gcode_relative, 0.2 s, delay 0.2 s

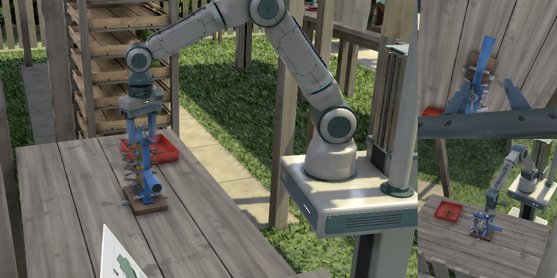R 602 -43 245, 0 -1 -100, 84 55 -1, 57. Camera 667 1321 791, -17 -91 -38, -98 18 1

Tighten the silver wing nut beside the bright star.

G91 G1 X11.9 Y-20.4 Z-0.7 A0.0 B0.0 C2.2 S56.0
